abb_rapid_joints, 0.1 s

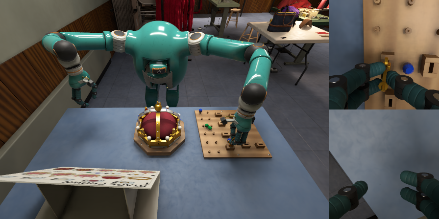R joints 109 80 -66 104 103 -98 71, 495 -270 972, -1 0 -100, 94 -34 -1, 40, tips 0 -29 145, 12 28 146, -12 28 146. L joints 99 81 -73 81 -85 82 -151, 590 401 879, 10 1 -100, -99 -10 -10, 0, tips 0 9 145, 12 -7 146, -12 -7 146. Torso joints 394. Base. Camera 988 157 1421, -71 -10 -70, -12 99 -2
T_ROB_R: MoveAbsJ [109.3,80.3,-66.1,104.0,103.3,-98.0,70.7], vmax, fine, tool0;
T_ROB_R: g_MoveTo 39.5;
T_ROB_R: Set_thumb [0.0,-29.0,145.2];
T_ROB_R: Set_index [11.5,27.6,146.1];
T_ROB_R: Set_middle [-11.5,27.7,146.1];
T_ROB_L: MoveAbsJ [99.4,80.6,-72.8,80.5,-85.4,81.7,-151.0], vmax, fine, tool0;
T_ROB_L: g_MoveTo 0.0;
T_ROB_L: Set_thumb [0.0,9.4,144.9];
T_ROB_L: Set_index [11.5,-6.7,146.5];
T_ROB_L: Set_middle [-11.5,-7.3,146.4];
Set_torso [393.5];
Set_base [0.0,0.0,0.0];

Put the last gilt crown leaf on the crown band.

T_ROB_R: g_MoveTo 39.7;
T_ROB_R: Set_thumb [0.0,-29.1,145.1];
T_ROB_R: Set_index [11.5,27.7,146.1];
T_ROB_R: Set_middle [-11.5,27.9,146.0];
T_ROB_L: MoveAbsJ [101.1,81.4,-71.9,83.1,-84.9,83.9,-150.7], vmax, fine, tool0;
T_ROB_L: Set_thumb [0.0,-0.1,140.8];
T_ROB_L: Set_index [11.5,1.2,143.3];
T_ROB_L: Set_middle [-11.5,-0.5,143.4];
